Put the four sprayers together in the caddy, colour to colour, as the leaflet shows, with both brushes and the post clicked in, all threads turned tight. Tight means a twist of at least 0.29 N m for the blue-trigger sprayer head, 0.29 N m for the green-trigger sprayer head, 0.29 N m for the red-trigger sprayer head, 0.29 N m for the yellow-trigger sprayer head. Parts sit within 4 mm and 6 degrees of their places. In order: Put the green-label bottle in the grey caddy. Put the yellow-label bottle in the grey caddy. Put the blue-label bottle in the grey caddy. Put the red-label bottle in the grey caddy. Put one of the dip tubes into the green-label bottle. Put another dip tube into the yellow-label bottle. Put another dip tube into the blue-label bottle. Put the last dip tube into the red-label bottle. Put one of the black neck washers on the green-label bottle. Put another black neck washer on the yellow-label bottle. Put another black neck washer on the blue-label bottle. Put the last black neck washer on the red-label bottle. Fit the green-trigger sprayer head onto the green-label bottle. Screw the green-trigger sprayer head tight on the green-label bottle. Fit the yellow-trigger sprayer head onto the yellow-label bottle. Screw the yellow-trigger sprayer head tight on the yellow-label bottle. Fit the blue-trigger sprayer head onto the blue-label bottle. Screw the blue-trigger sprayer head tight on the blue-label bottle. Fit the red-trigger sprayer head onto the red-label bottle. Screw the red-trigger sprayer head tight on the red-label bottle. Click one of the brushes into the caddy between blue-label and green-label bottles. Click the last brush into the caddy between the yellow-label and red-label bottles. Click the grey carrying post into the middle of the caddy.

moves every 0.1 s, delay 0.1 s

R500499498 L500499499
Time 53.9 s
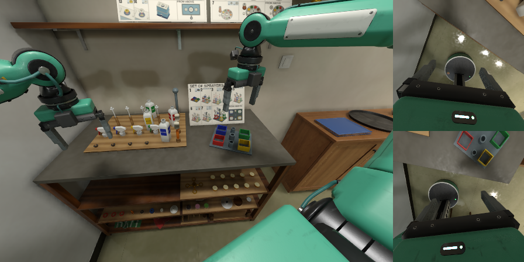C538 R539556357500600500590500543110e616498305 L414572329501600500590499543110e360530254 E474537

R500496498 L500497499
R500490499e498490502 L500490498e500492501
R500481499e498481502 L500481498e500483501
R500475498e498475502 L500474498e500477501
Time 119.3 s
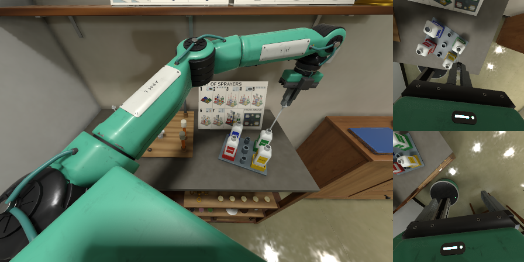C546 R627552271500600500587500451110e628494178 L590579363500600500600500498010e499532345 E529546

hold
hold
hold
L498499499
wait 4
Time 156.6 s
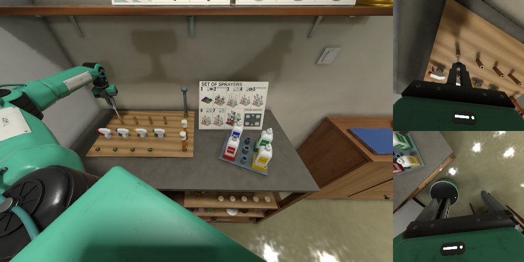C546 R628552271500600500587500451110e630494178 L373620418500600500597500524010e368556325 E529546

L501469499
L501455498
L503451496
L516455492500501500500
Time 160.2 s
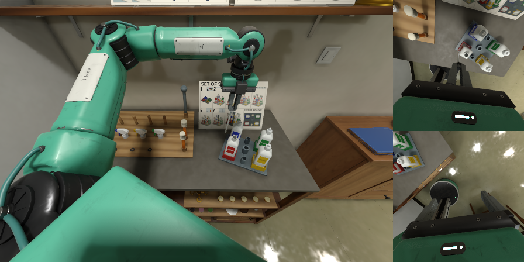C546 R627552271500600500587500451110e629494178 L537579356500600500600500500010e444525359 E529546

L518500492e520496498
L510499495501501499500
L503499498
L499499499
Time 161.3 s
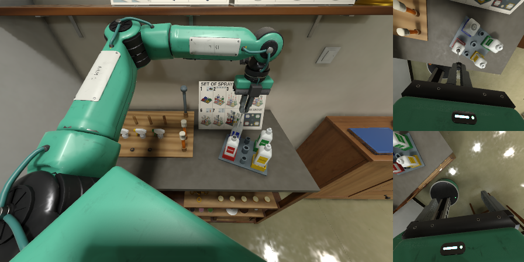C546 R627552271500600500587500451110e629494178 L546579353500600500600500498010e453524358 E529546

L496499500
hold
L498499500
hold
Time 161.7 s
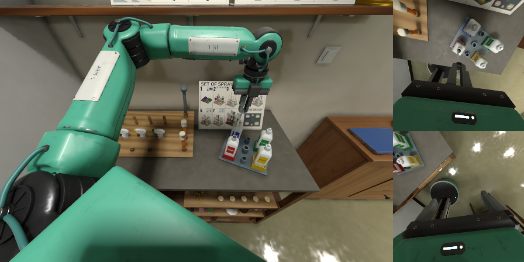C546 R627552271500600500587500451110e629494178 L545579353500600500600500498010e452524358 E529546

hold
L500506499
L501516498
L501528498
L500538499
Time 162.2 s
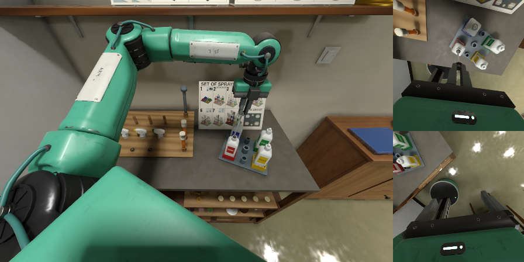C546 R627552271500600500587500451110e629494178 L546583353500600500600500498010e453525359 E529546

L498546500
L497550500e502523506
L497547500e503521505
L498541499e504519504
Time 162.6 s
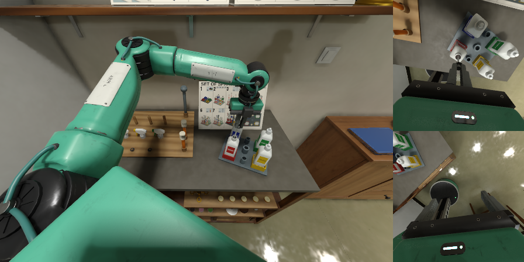C546 R627552271500600500587500451110e629494178 L545603352500600500600500498010e454534361 E529546

L498531499
L498522500
L498513500
hold
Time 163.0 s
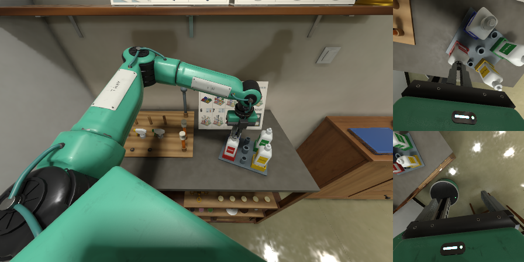C546 R627552271500600500587500451110e629494178 L545615352500600500600500498010e455540362 E529546

L499500499
hold
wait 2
L499499500500500500520
hold
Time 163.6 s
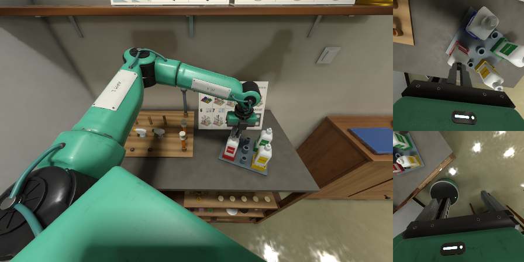C546 R627552271500600500587500451110e629494178 L545616352500600500600500498010e455541362 E529546

hold
hold
hold
hold
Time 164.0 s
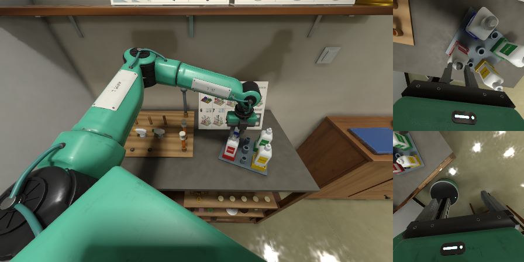C546 R627552271500600500587500451110e629494178 L545616353500600500600500498030e455541362 E529546

hold
L498490499
L495481499
L479478501
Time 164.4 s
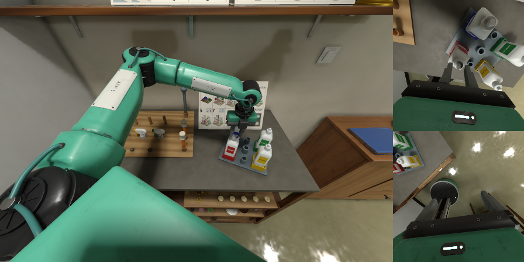C546 R627552271500600500587500451110e629494177 L545613352500600500600500498030e455541362 E529546

L460481503500500500503
L446489504
L441497504e444499495
L440502503e444502492
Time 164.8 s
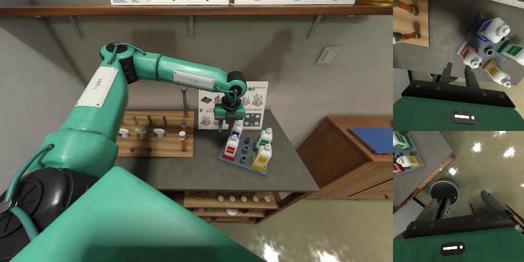C546 R627552271500600500587500451110e629494178 L529607354500600501600500498033e440538362 E529546

L442503503499500500503e444505489
L443503504
L442504504
L442504503500500501500
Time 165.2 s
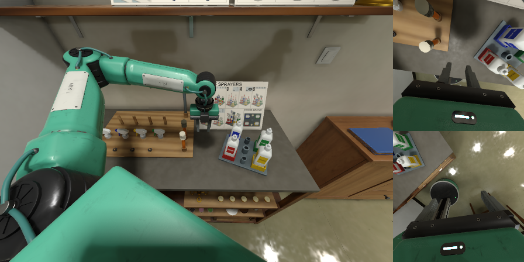C546 R628552271500600500587500451110e629494178 L505609356501600500600499498036e416540357 E529546

L441504503500500501503
L442503504
L443504504e449511467
L443506503
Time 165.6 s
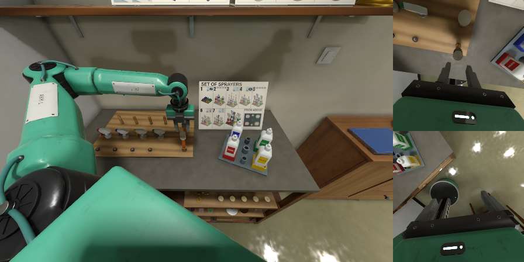C546 R628552271500600500587500451110e629494178 L481611357501600500600499498039e392546347 E529546

L444509503
L447517503
L451525503
L453532502
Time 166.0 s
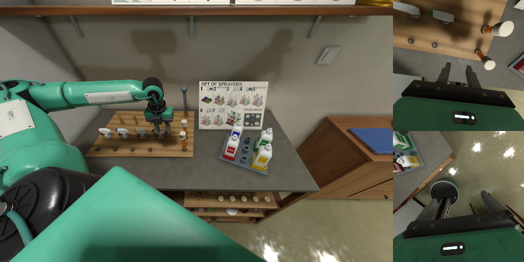C546 R628552271500600500587500451110e630494178 L459616359501600500600499498039e373553331 E529546

L456535503
L461535502
L465534502
L471532501
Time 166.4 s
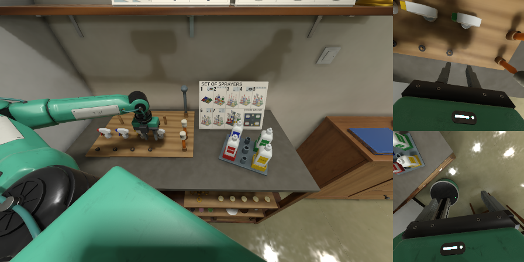C546 R628552271500600500587500451110e630494178 L441631361500600500600500498039e363559317 E529546

L478530500
L488527500
L496522500
L500513500
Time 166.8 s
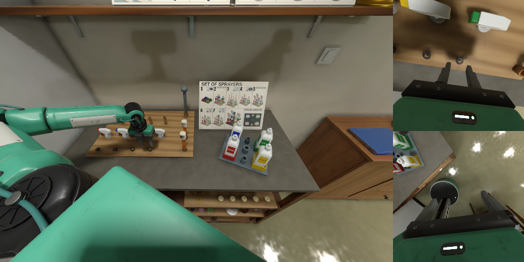C546 R628552271500600500587500451110e630494178 L433643361500600500600500498039e360560312 E529546

L500505499
hold
hold
hold
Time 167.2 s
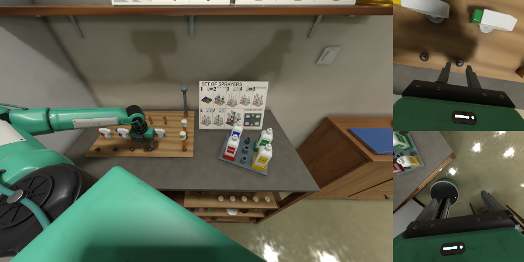C546 R628552271500600500587500451110e629494178 L433646361500600500600500498039e360560313 E529546

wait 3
L501499499
L502499499
hold
hold
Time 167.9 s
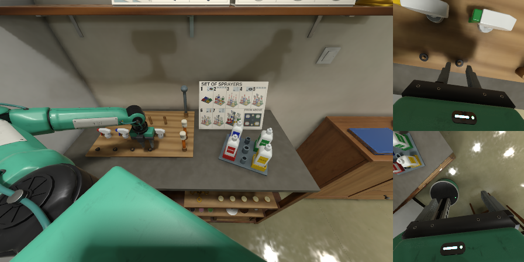C546 R628552271500600500587500451110e630494178 L434646361500600500600500498039e360560314 E529546

hold
L501508498
L503517497
L503518498
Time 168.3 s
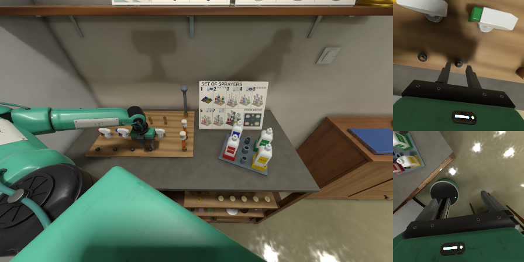C546 R628552271500600500587500451110e630494178 L434648361500600500600500498039e361560314 E529546

L501513499
L500507499
hold
hold
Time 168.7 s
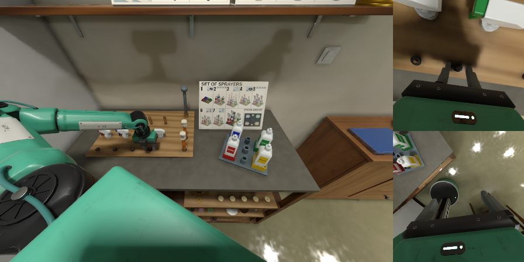C546 R628552271500600500587500451110e629494178 L435653361500600500600500498039e362560317 E529546

L500499499500500500482
hold
hold
hold
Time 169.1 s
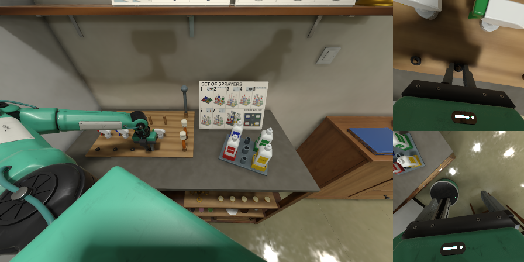C546 R628552271500600500587500451110e630494178 L435653361500600500600500498023e362560317 E529546

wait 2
L500493499
L501486499
L508475499
L517467499
L527461500
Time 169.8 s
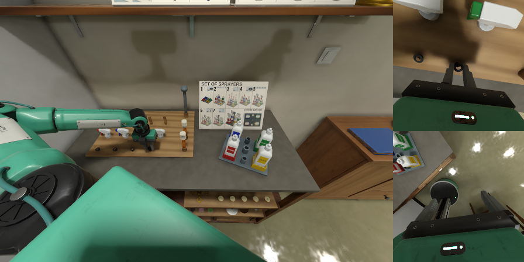C546 R628552271500600500587500451110e630494178 L436648361500600500600500498023e362560316 E529546

L533458500
L537456500e517489525
Re500496501 L538457499e520485528
L539458499e525484530
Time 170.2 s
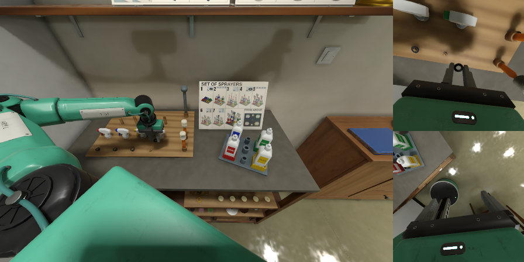C546 R628552271500600500587500451110e630494178 L449632361500600500600500498023e366558323 E529546

L539460500e526484530
L544465500e532481533
L549474500e540478536
L553484500
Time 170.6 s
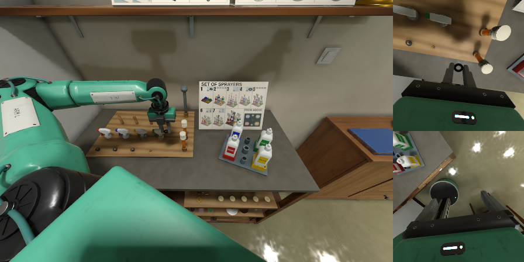C546 R628552271500600500587500451110e629494178 L466615361500600500600500498023e377551335 E529546

L556490501
L556494500
L556495500
L556495500e555488525
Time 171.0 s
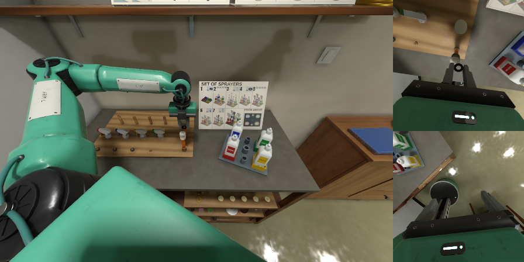C546 R628552271500600500587500451110e629494178 L488610362499600500600501498023e398543350 E529546

L556495500501500499500e556488521
L556495500e555489517
L556495500
L556495501
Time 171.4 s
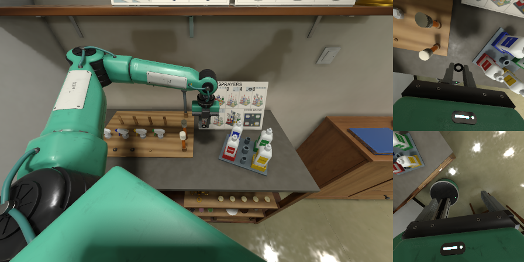C546 R628552271500600500587500451110e629494178 L512609362500600500600500498023e421539359 E529546

L555495500
L555495500
L555495500
L555495501e556499498
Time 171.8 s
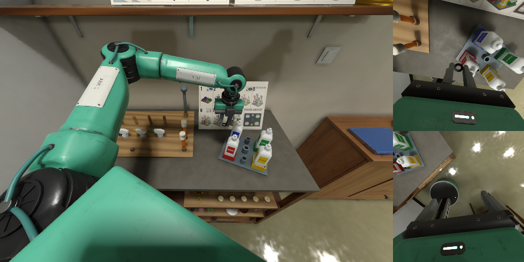C546 R627552271500600500587500451110e629494178 L536607362499600500600501498023e444537362 E529546

L555495501e556498494
L555495501
L554495501
L551494501
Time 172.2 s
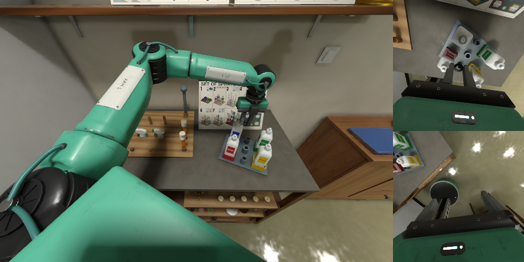C546 R627552271500600500587500451110e628494178 L559605363499600500600501498023e467537360 E529546

L547495501
L542496501
L536498501
L531503501500500499500
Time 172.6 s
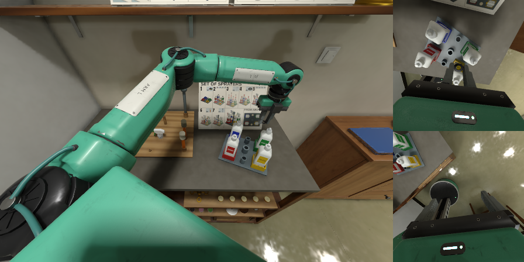C546 R627552271500600500587500451110e628494178 L579604363499600500600501498023e487539354 E529546

L524508501
L513512501
L504513501
L498509501
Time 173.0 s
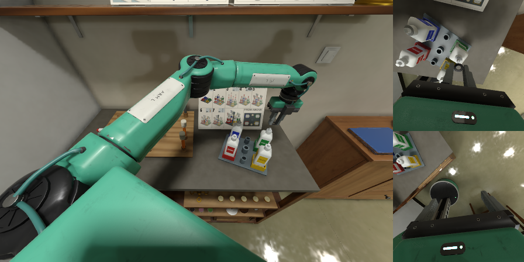C546 R627552271500600500587500451110e628494178 L590607364500600500600500498023e499543348 E529546

L498503500
L498500499
hold
hold
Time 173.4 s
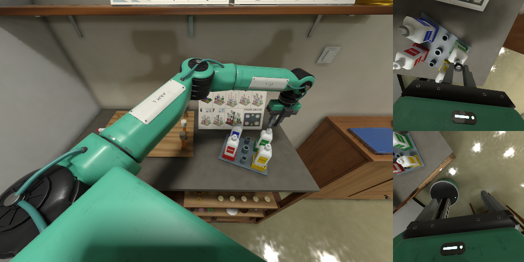C546 R627552271500600500587500451110e628494178 L591609364500600500600500498023e499545348 E529546

L498499500
hold
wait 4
L497499500
hold
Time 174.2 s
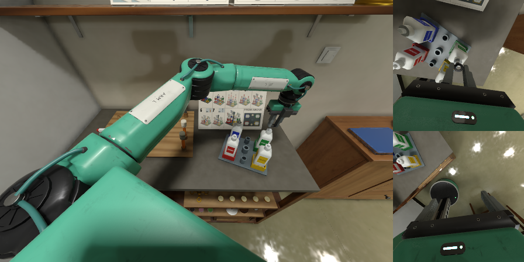C546 R627552271500600500587500451110e628494178 L591610364500600500600500498023e499545348 E529546

hold
hold
L497505499
L496511499
L496513499
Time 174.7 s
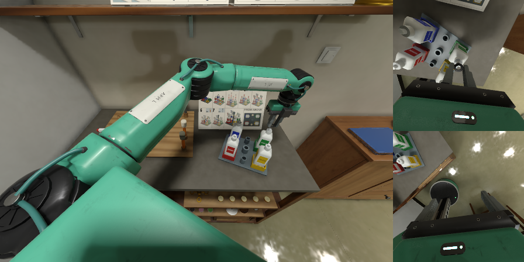C546 R627552271500600500587500451110e628494178 L590610364500600500600500498023e498545349 E529546

L498510499
L498507499
L498506499
hold
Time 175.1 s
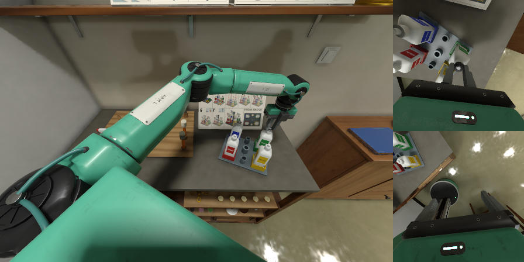C546 R627552271500600500587500451110e628494178 L590615364500600500600500498023e498547349 E529546

L499501500
L499499500
hold
L498499499500500500537
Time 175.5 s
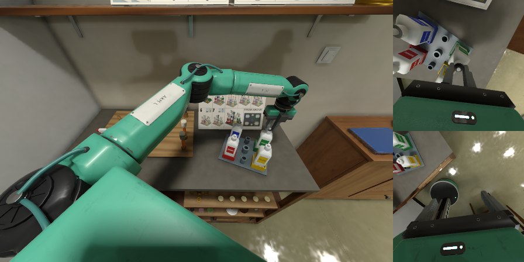C546 R627552271500600500587500451110e628494178 L590616364500600500600500498023e498548349 E529546

hold
hold
hold
hold
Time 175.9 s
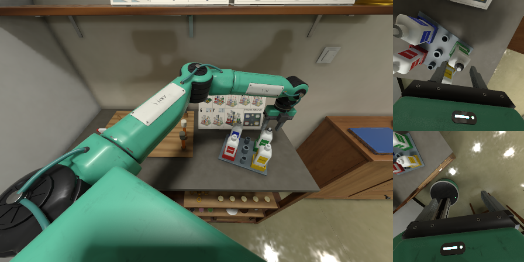C546 R627552271500600500587500451110e628494178 L589616364500600500600500498060e498548349 E529546

hold
L498491499
L495484499
L481477499
L463476499500500500496e466480515
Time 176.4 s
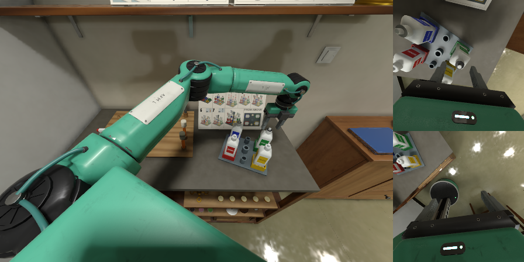C546 R627552271500600500587500451110e628494178 L588612363500600500600500498060e497547350 E529546

L448483500
L440492500
L438499499
L439500498500500500496
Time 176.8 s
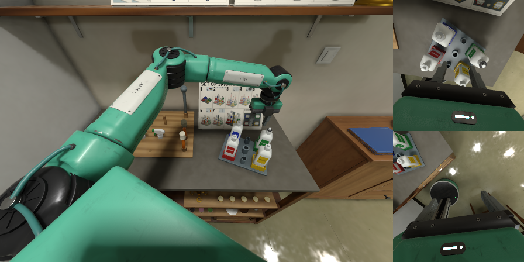C546 R627552271500600500587500451110e628494178 L568607363500600500600500498056e479540357 E529546

L439500498
L438499499e444495506
L438500499
L438500498499500501496
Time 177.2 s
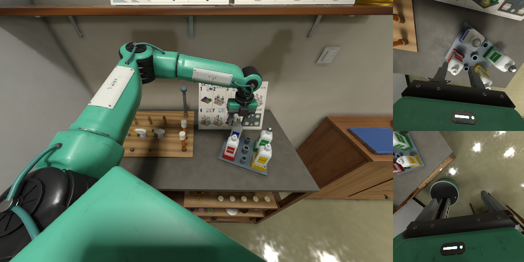C546 R627552271500600500587501451110e628494177 L543607363501600501600499498052e454537362 E529546

L437501498
L438502499
L438503499e442502489
L439503498500500501496
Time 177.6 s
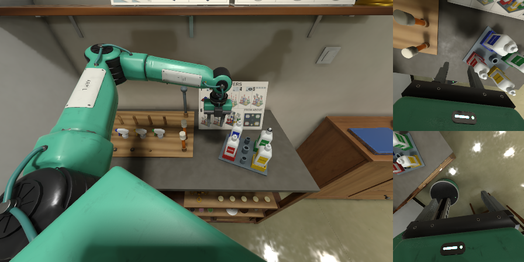C546 R627552271500600500587500451110e629494178 L519608363501600500600499498048e430538361 E529546

L439503498
L440504498
L440504498
L440504499500500500496
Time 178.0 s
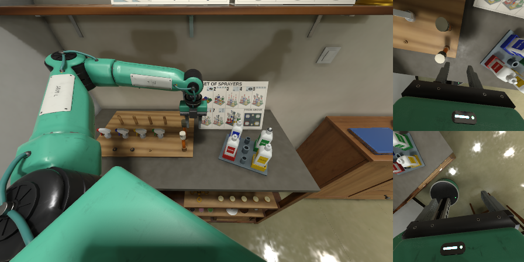C546 R628552271500600500587500451110e629494178 L494609362500600500600500498044e405541353 E529546

L440504499e447513467
L440504498
L441506497
L442510497499500501500
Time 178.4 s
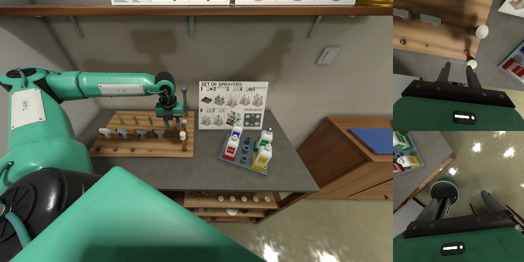C546 R628552271500600500587500451110e629494178 L469611362501600501600499498040e382547340 E529546

L444516498
L445521499
L445525499
L447526498
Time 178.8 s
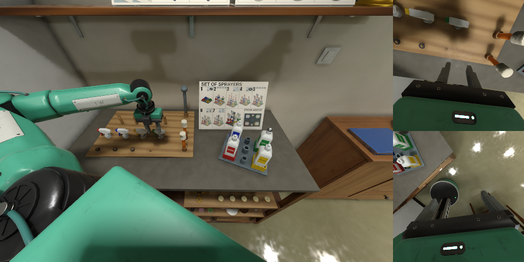C546 R628552271500600500587500451110e629494178 L446619362500600500600500498040e365557321 E529546

L447526498
L449526498e482516459
L451525498
L456523498
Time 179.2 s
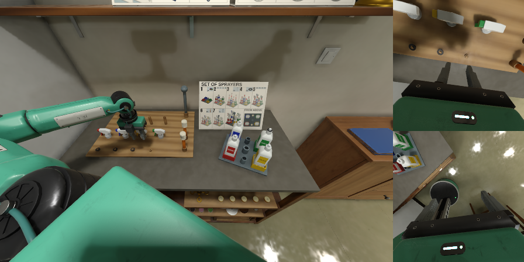C546 R628552271500600500587500451110e629494178 L424631361500600500600500498040e355564303 E529546

L463525498
L471526499
L483524499
L494520499
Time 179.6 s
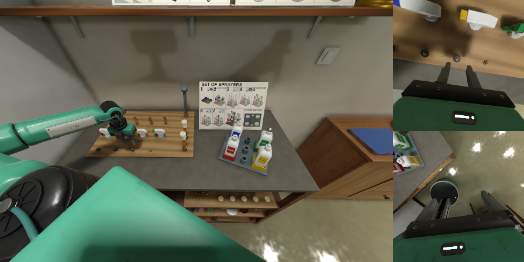C546 R628552271500600500587500451110e630494178 L410641361500600500600500498040e352566293 E529546

L500512499
L501505499
hold
hold
